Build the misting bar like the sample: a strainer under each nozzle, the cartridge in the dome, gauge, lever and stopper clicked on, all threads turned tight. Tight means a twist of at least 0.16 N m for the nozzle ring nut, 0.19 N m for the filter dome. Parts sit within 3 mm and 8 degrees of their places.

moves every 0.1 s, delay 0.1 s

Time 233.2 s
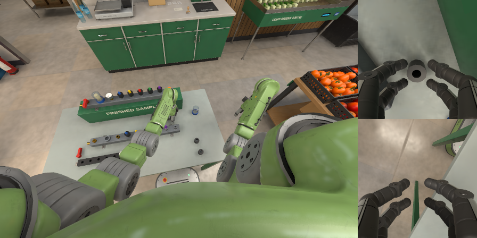C563 R597669344500600500419500441022t518481646i518519647m482519646r482481646e561630280 L484699356500600500527500596031t519523646i518477647m482477647r482524647e462625283 E490562

L500502499t500495500i500505500m500506500r500495500
Lt500495500i500505500r500495500
Lt500498500i500504499m500504499r500496499
Lt500494498i500509497m500510496r500490497
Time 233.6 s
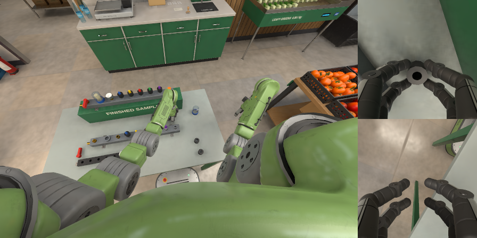C563 R597669344500600500419500441022t518481646i518519647m482519646r482481646e561630280 L484700356500600500527500596019t519517646i518482647m482484647r482518647e462625283 E490562

Lt500490496i500514494m500515494r500485494
hold
L499498499i500513496
L499492499i500513495
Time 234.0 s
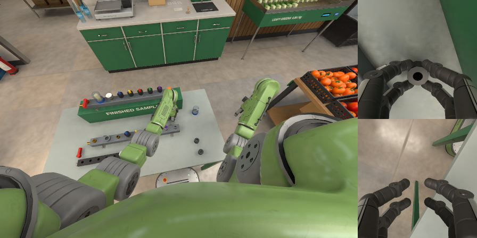C563 R597669344500600500419500441022t518481646i518519647m482519646r482481646e561630280 L484700356500600500527500596012t519514646i518486645m482488645r482514646e462625283 E490562

L499485498500498500500
L498477498500487500500i500512495
L497470498500473500500
L493465496500459500500
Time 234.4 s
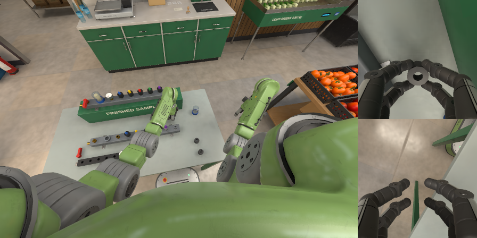C563 R597669344500600500419500441022t518481646i518519647m482519646r482481646e561630280 L484694356500600500519500598011t519514646i518486645m482488645r482514645e462625281 E490562

L489462493499449500500
L484463490499445500500
L479466487499445500500
L474472483499445500500i500511496m500510497
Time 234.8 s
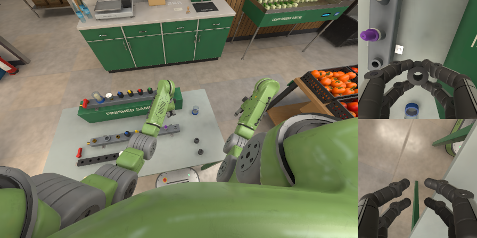C563 R597669344500600500419500441022t518481646i518519647m482519646r482481646e561630280 L478677353500600500442500581011t519514646i518486645m482488645r482514645e458625277 E490562

L470478481499444500500
L466484479499444500500
L465489478499444501500t499494498m500509496r500489496
L464494478499444501500i500510496r500490496
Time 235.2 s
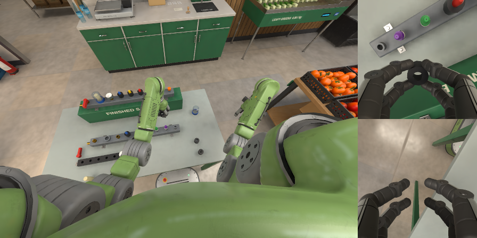C563 R597669344500600500419500441022t518481646i518519647m482519646r482481646e561630280 L465668344500600501401500511011t519514645i518486646m482488646r482514645e453628270 E490562

L463497478499445500500t499495498i500509497m500508497r500491497
L463499477499445500500m500507497
L463500477499444500500i500508497
L463500478499444500500r500491497
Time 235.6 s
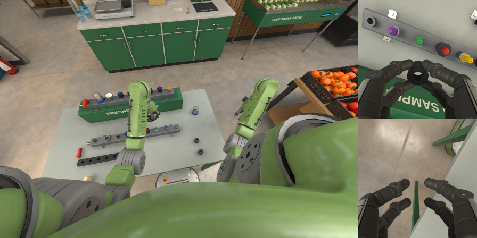C563 R598669344500600500419500441022t518481646i518519647m482519646r482481646e561630281 L450667335500600501426501433012t519514646i518486646m482488646r482514646e447632261 E490562

L463500478499445500500r500492497
L466500479499445501500
L469500480499445501500
L474501484500447500500
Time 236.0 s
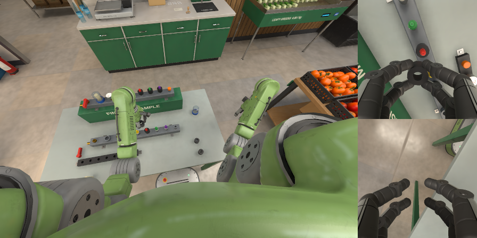C562 R598669344500600500419500441022t518481646i518519647m482519646r482481646e561630281 L435667326500600500501500400012t519514646i518486646m482488646r482514646e444632254 E490562

L480501487500453500500
L487503491499468500500
L493504495499483501500
L497503498500493501500
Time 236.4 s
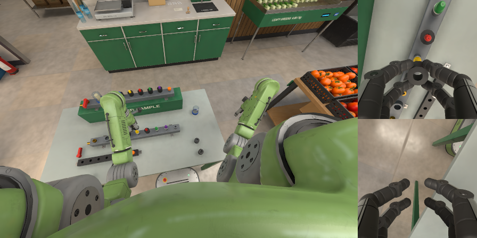C562 R598669344500600500419500441022t518481646i518519647m482519646r482481646e561630281 L428668321501600500557499418012t519514646i518486646m482488646r482514646e443633251 E490562

L499501499
hold
hold
L499510498
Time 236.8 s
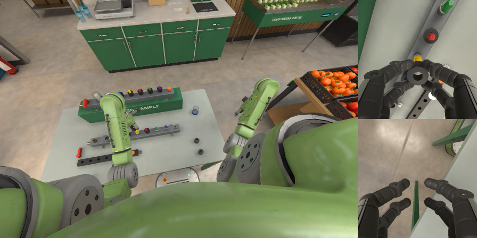C563 R598669344500600500419500441022t518481646i518519647m482519646r482481646e561630281 L427668321500600500560500420012t519514646i518486646m482488646r482514646e443634251 E490562

L499521499e501509496
L499524499
L500523499
L500520499
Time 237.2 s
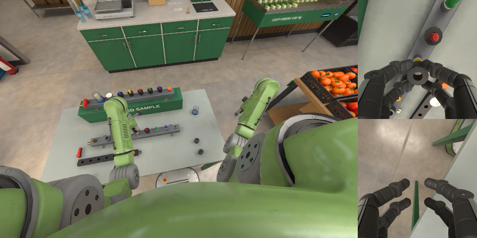C562 R598669344500600500419500441022t518481646i518519647m482519646r482481646e561630281 L427677321500600500560500420012t519514646i518486646m482488646r482514646e443637250 E490562

L500517499
L499513498
L499510499
L500507499
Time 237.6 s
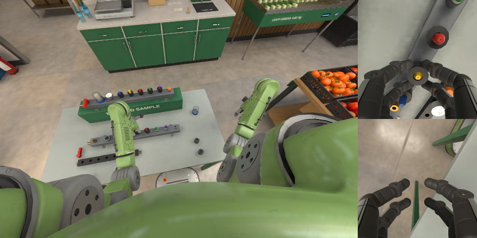C563 R598669344500600500419500441022t518481646i518519647m482519646r482481646e561630281 L427684321500600500560500420012t519514646i518486646m482488646r482514646e444640248 E490562

L500504499
hold
Li500509497r500490497
hold
Lt500494497i500510496m500508496r500490496
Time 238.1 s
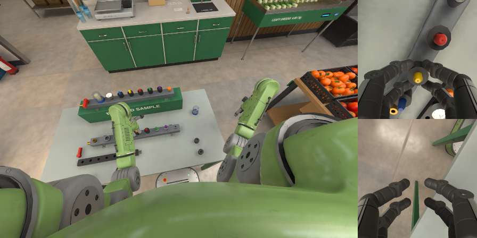C562 R598669344500600500419500441022t518481646i518519647m482519646r482481646e561630281 L427686321500600500560500420012t519514646i518486645m482488646r482514646e444641248 E490562

L499500499500504500500m500508497
L499500499500523500500i500509497
L500500499500544500500t499492497i500512495m500510496r500487495
L500500499500554500500t499490497i500515494m500513495r500485494
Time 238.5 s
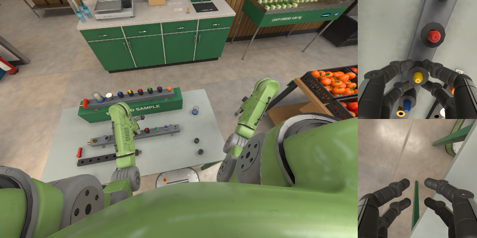C562 R598669344500600500419500441022t518481646i518519647m482519646r482481646e561630281 L427686321500600500539500408012t519514645i518486645m482489645r482514646e444640248 E490562

L500500499500556500500t499490496i500516493m500514494r500484493
L500500499500556500500m500513494
L500500499500556500500t499493497i500513495m500511495r500487495
L500500499500555500500t499494498i500511496m500509496r500489496
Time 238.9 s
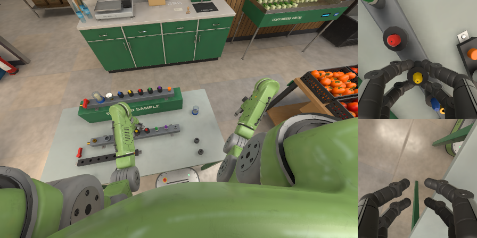C562 R598669344500600500419500441022t518481646i518519647m482519646r482481646e561630281 L427686321500600500457500410010t519513645i518487645m482489645r482513645e444639247 E490562

L500500499500555500500t499495498i500510496m500508497r500490496
L499500499500556500500r500491496
L499500499500556500500t499495498i500509497m500507498r500491497
L499500499500556500500i500508497m500506498r500492497
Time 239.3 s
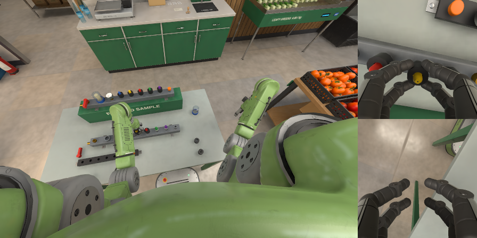C562 R598669344500600500419500441022t518481646i518519647m482519646r482481646e561630281 L427686321500600500404500472011t519513646i518486645m482489646r482513645e444637247 E490562

L499500499500556500500t499496498
L499500499500556500500
L499500499500556500500r500493497
L499500499500555500500t500495498i500510497m500507497r500492497
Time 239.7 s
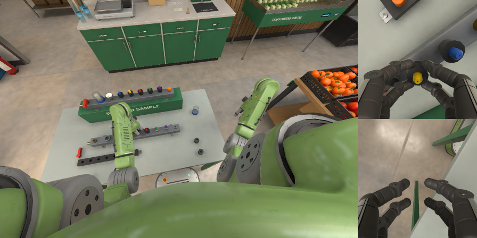C562 R598669344500600500419500441022t518481646i518519647m482519646r482481646e561630281 L427686321500600500415500553012t519514645i518486645m482488646r482513645e444635247 E490562

L499500499500555500500t500494498i500511496m500509496r500490496
Re500501500 L499500499500556500500i500512496m500510496e500491498
L499500499501556500500
L499500499501556500500m500509497
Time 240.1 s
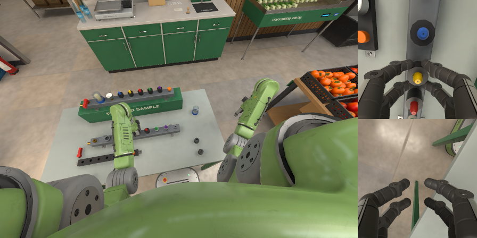C562 R598669344500600500419500441022t518481646i518519647m482519646r482481646e561631281 L427687321500600500494500600011t519513645i518486646m482488646r482513645e444631246 E490562

L499500499500556500500t499495498i501510496m501508497
L499500500500556500500t499496498i501509497m501507497r501492497
L499500500500555499500i501508497m501506497
L499500500500555499500t499497499r501493498
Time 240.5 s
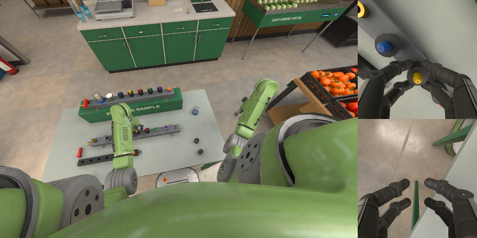C562 R598669344500600500419500441022t518481646i518519647m482519646r482481646e561631281 L427687321500600500563500578011t519513645i518486646m482488646r482513645e444629246 E490562

L499500500501556500500t499496498r501492497
L500500500501556500500t499495498i501511496m501509497r501490497
L500500500500552500500t500495498i500508497m500507497r500492497
L500500499500534500500t500499499i500503499m500502499r500497499
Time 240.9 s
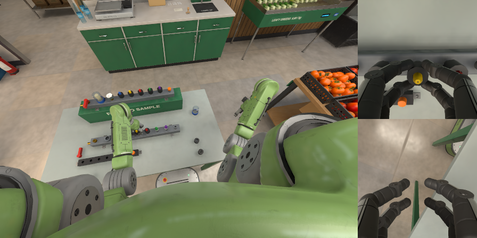C562 R598669345500600500419500441022t518481646i518519647m482519646r482481646e561631281 L427687321500600500600500496011t519513645i518486645m482488646r482513646e444626246 E490562

L500500499500514500500t500501500i500499500m500499500r500501500
Lt500502500i500499500m500498500r500502500
Lt500502500i500498500m500498500r500502500
Lt500503500i500498500m500497500r500503500
Lt500504500i500496500m500495500r500505500
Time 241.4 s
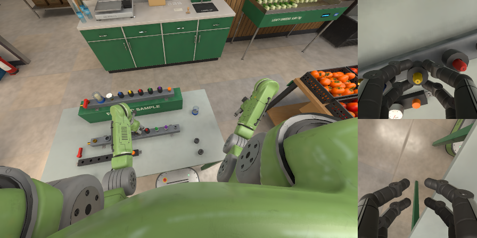C562 R598669344500600500419500441022t518481646i518519647m482519646r482481646e561631281 L427687321500600500599500484016t519516645i518484646m482486646r482515646e444626246 E490562

Lt500504500i500496500r500505500
Lt500502500m500496500r500503500
L499499499500498500500i500499500m500498500r500501500
L499499499500480500500t499501501m500498501r500501501
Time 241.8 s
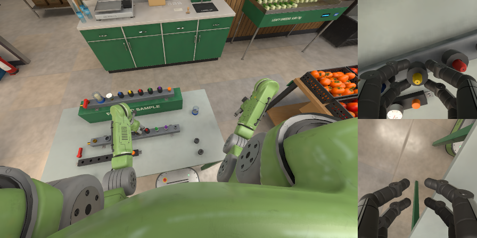C562 R598669344500600500419500441022t518481646i518519647m482519646r482481646e561631281 L427687321500600500599500484023t519520645i518480646m482482646r482520646e444626246 E490562

L500499499501458500500i500499501m500498501
L500500499501446500500m500498501r500501501
L499500499500443500500t500501500
L499499499500442500500t500501500m500499500
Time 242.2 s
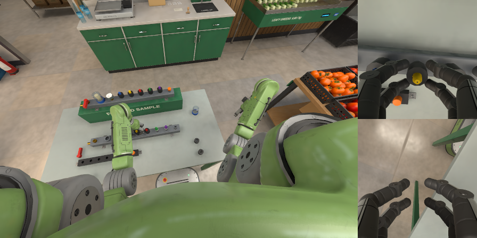C562 R598669344500600500419500441022t518481646i518519647m482519646r482481646e561631281 L427687321500600500593500536026t518521646i518479646m482480646r482521647e444628245 E490562

L500500499500442500500
L500500499500443500500
L500500499500443500500
L499499499500442500500
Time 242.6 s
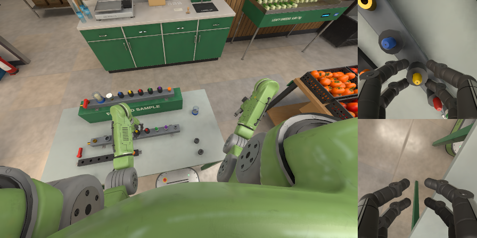C562 R598669344500600500419500441022t518481646i518519647m482519646r482481646e561631281 L427687321500600500532500595027t518521646i518479647m482479647r482521647e444631246 E490562

L499499499500442500500
L500500499500443500500
L500500499500443500500
L499500499500442500500
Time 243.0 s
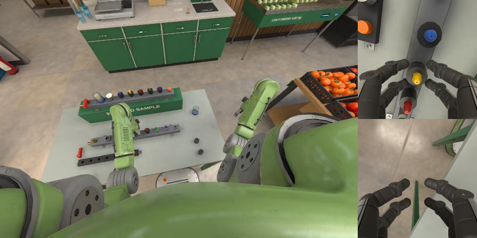C562 R598669344500600500419500441022t518481646i518519647m482519646r482481646e561631281 L427687321499600500439500579027t518521646i518479647m482479647r482521647e444634246 E490562

L500500499500442500500
L500499499500443500500
L499499499500443500500
L499500499500443500500
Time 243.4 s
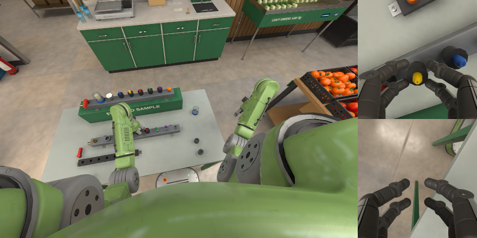C562 R598669344500600500419500441022t518481646i518519647m482519646r482481646e561631281 L427687321500600500401500515027t518521646i518479647m482479647r482521647e444636247 E490562

L500500499500443500500
L499500499500442500500
L500500499500442500500
L500499499500442500500
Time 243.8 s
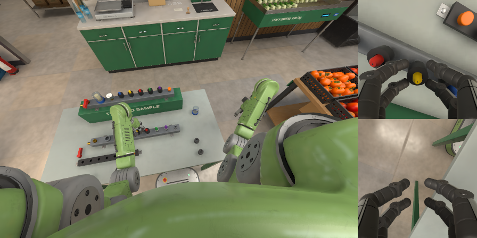C562 R598669344500600500419500441022t518481646i518519647m482519646r482481646e561631281 L427687321500600499433499426027t518521646i518479647m482479647r482521647e444639247 E490562

L500499498500443500500t500499500i500502500m500501500r500498500
L499500499501443500500t500496500i500505500m500505500r500495500
L499500499501444500500i500505500r500495500
L499499499500462500500t500496500i500505500m500505500r500495500
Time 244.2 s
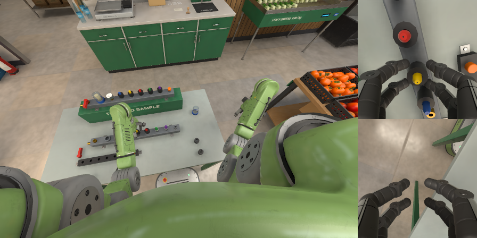C563 R598669344500600500419500441022t518481646i518519647m482519646r482481646e561631281 L427687321500600500502500400024t518520646i518480647m482480647r482520647e444641247 E490562

Lt500496500m500504500
L500500499500502500500t500492497i500513495m500513495r500487495
L500500499500511500500t500483492i500526487m500525487r500474487
L500499499500527499500t500481490i500530483m500528484r500470483
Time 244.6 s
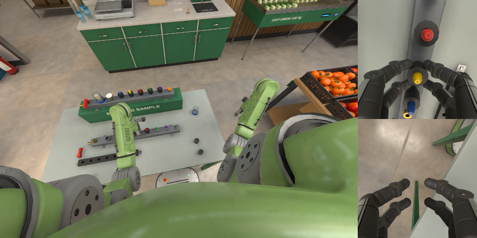C563 R598669344500600500419500441022t518481646i518519647m482519646r482481646e561631281 L427687321500600500533500406015t518516646i518485647m482486646r482515647e444641248 E490562

L500499499500544499500t500489495i500520491m500518492r500481491
L500498499501552500500t500488496i500521491m500519492r500480491
R500499498 L500498499501554500500t499486494i500523489m500521490r500477489
L500498499500554500500t499485493i500525487m500523488r500475487
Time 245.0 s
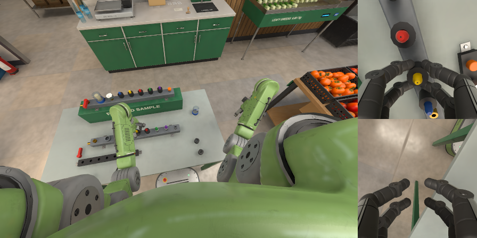C563 R598669344500600500419500441022t518481646i518519647m482519646r482481646e561631280 L427687321500600500477500403009t519513645i518488645m482489645r482512645e444640247 E490562

L500498499500555500500t499486494i500523489m500521490r500477489
L499499499500555500500t499489495i500520491m500518492r500480491
L499498499500554500500t499490496i500517492m500516493r500482492
L499498499501554500500t499492496i500516493m500514494r500485493
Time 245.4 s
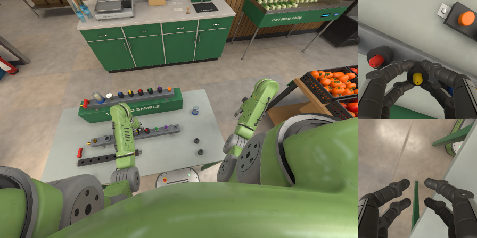C563 R598669344500600500419500441022t518481646i518519647m482519646r482481646e561631281 L427687321500600499408500461009t519512645i518488646m482489645r482512645e444638247 E490562

L499499499501555500500t499493497i500514494m500513494r500486494
L499499499500555500500i500513494m500511495r500487495
L499499499500554500500t500494497r500488495
L499499499500554500500i500513495
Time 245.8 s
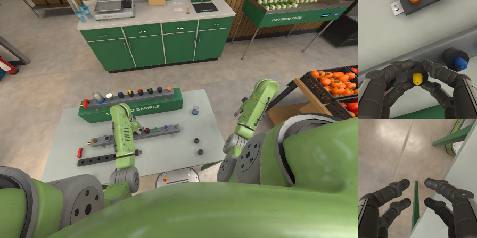C562 R598669344500600500419500441022t518481646i518519647m482519646r482481646e561631281 L427687321500600500405500531010t519513645i518487646m482488645r482512646e444637247 E490562

L499499499501555500500t500494498
L499499499501555500500t499493497i500514494m500513494r500486494
L499499499500554500500i500515493
L499499499500554500500i500514494
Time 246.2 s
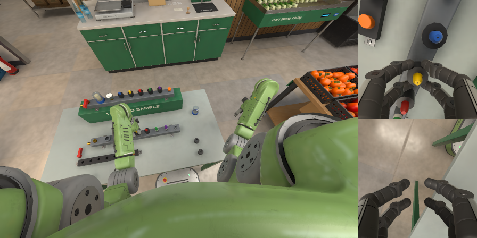C562 R598669344500600500419500441022t518481646i518519647m482519646r482481646e561631281 L427687321500600500459500591010t519513645i518487646m482488645r482512646e444635246 E490562

L499499499501554500500m500512495r500487494
L499499499501555500500
L499499499500555500500
L499499500500554500500
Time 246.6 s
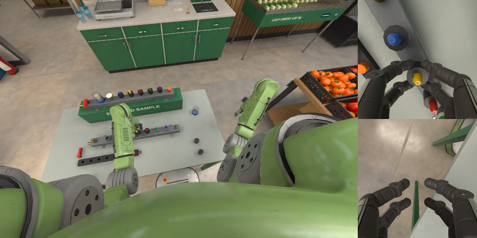C562 R598669344500600500419500441022t518481646i518519647m482519646r482481646e561631281 L427688321500600500539500592010t519513645i518487646m482488645r482513646e444632246 E490562

L499499500501554500500
L499498499501555500500t500492497i500515494m500513494r500485494
L500498499500555500500
L500499500500554500500
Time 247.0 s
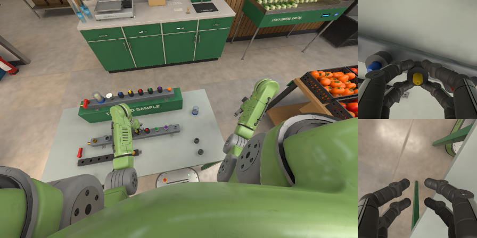C562 R598669344500600500419500441022t518481646i518519647m482519646r482481646e561631281 L427688321500600500594500534010t519513645i518487646m482488645r482513646e444630246 E490562

L500499500500553500500
L500498499500537500500t499495498i500511495m500509496r500489495
L500498499500516499500t499502500i500501499m500500499r500499499
L500499499500504499500t499507501i500493500m500492501r500507500
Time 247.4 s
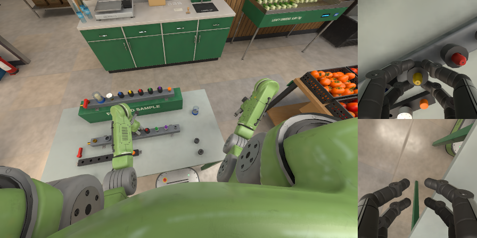C562 R598669344500600500419500441022t518481646i518519647m482519646r482481646e561631281 L427688321500600500592500462010t519513645i518487646m482488645r482513646e444627246 E490562

Lt499508501i500491501m500491501r500509501
Lt500508502i500491501m500490502r500509501
L500499499t500504501
L499500499500499500500t500501500i500498500m500498500r500502500
